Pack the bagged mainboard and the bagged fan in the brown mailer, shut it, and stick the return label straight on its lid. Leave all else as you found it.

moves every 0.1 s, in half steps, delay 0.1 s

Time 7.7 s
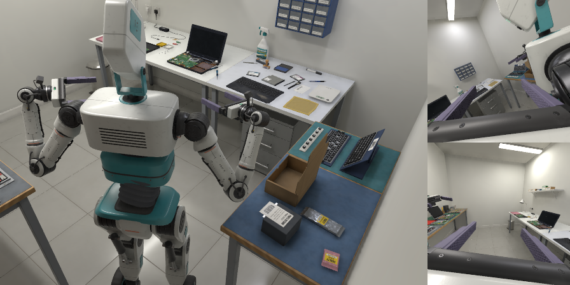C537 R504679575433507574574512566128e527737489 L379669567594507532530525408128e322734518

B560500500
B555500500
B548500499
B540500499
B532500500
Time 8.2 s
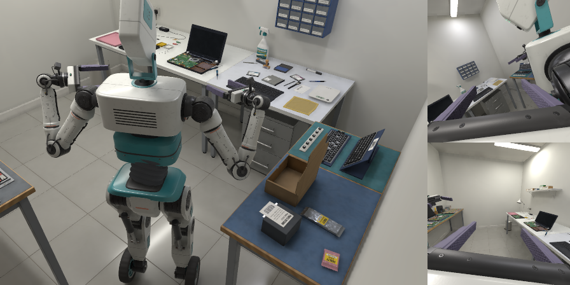C537 R509679604433507574574512566128e532737517 L384669596595507532529524408128e326734546

B524500500
B515500500
hold
B501500497
B501500491
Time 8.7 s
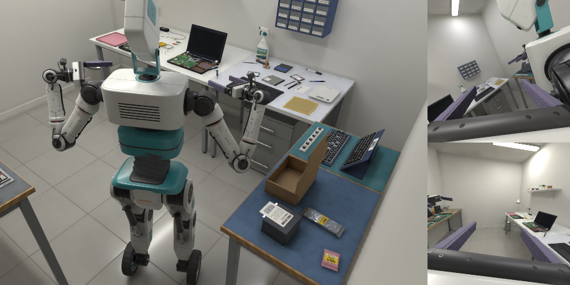C537 R510679611433507574574512566128e533737525 L385669603595507532529524408128e327734554

B503500485
B505499479
B507499473
R502500499 B508500467
L501500502 B509500462
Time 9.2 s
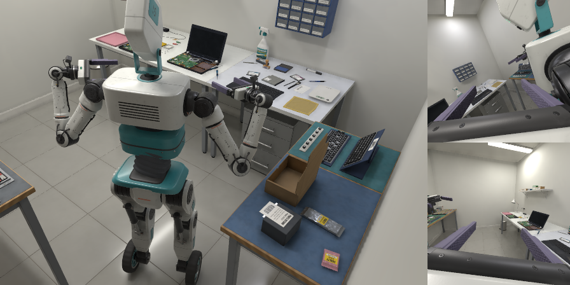C537 R516679606439507579579512560128e532737520 L390669608597507525522525406128e329734562

B510500457
B511500452
B511499447
R500500500 B512499442
L502500499 B514499438
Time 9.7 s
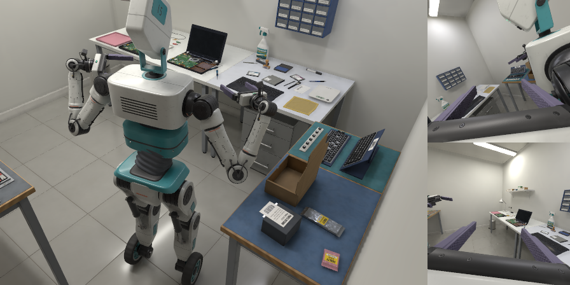C537 R528679596454507589589512545128e529737508 L405669620600507507505524403128e335734584

B515499434
R500500500 B516499431
B516499427
R500500500500502500500 B517499424
B517499421
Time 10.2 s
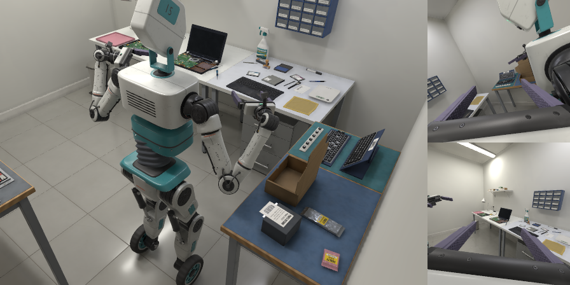C537 R543679574482507598598512517128e518737489 L433669633597507478477525406128e358734621

B518499419
B518498418
L502500499500500500500 B519498417
B519499415
L500500500 B519499414
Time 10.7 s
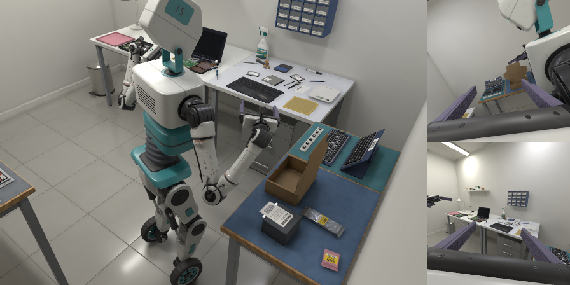C537 R552679550511507599599512488128e505737477 L462669638587507451451524416128e383734645

R499500498 B519498415
B519498415
B518499416
B518499417
B518499418
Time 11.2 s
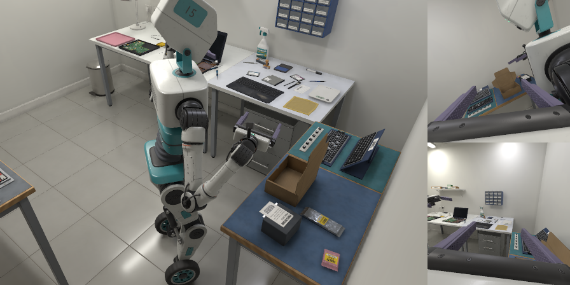C537 R552679521542507591590512458128e485737467 L495669633567507426427524436128e423734665

B518499420
B517499423
R501500502 B517498426
B516498429
B515499432
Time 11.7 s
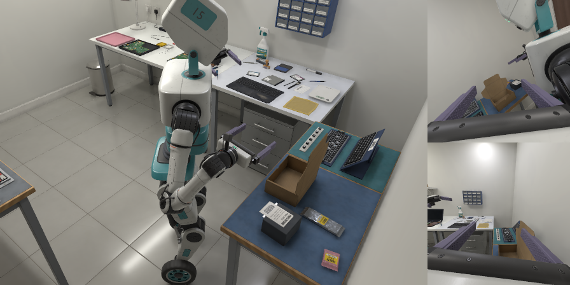C537 R545679496566507575574512433128e464737463 L523669619543507410412525460128e463734671

B514500436
B513500440
B512499444
B512499449
B511500455
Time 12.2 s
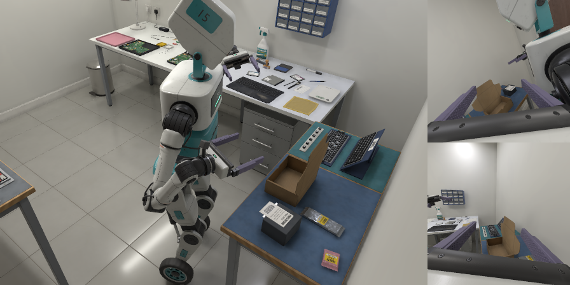C537 R534679478582507557556512418128e448737465 L541669603521507402405524481128e496734667

R501500502500498500500 B509500460
L499500503 B507500465
B506499470
R500500500 B505500476
B504500482
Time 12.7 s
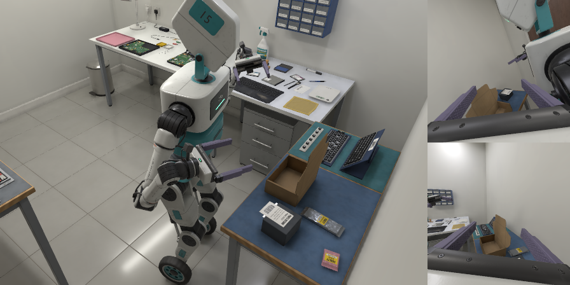C537 R526679468589507546545512411128e437737468 L550669591507507400403525495128e517734660

R501500502 L499500503 B503500488
R501500502 B502500494
hold
hold
hold
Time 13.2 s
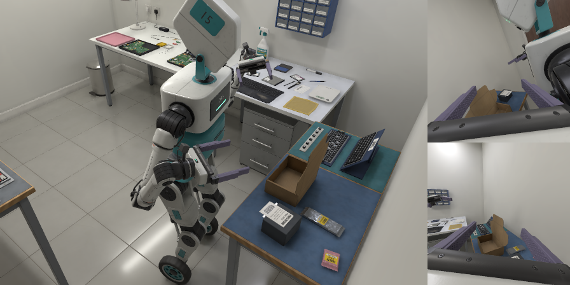C537 R525679467590507544543512410128e436737469 L552669589504507400403524497128e520734658

hold
R505502497
R531516486499506507500
R561532470499514514460
R579544462500518521460
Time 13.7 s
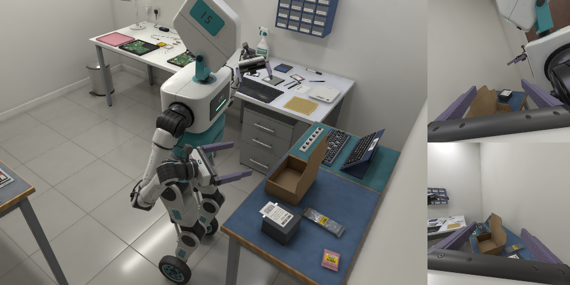C537 R529682465591510541539514409128e436736468 L551669589505507400403525497128e520734658

R586550461501520522460
R589552463502520524470
R590552470501522527500
R590552477502522529500
R588550482504522529500e544448429
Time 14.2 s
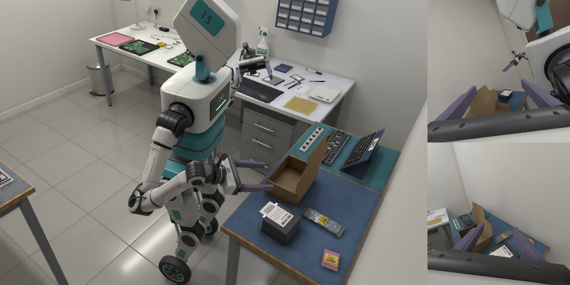C537 R555697455591533524517522404084e439725450 L551669589505507400403525497128e520734658

R586550488504520529500e562448433
R582550492503520530500e578454442
R578548497504520532500e598468459
R576546502505518531500e614482480
R575546509504518529500e622492498
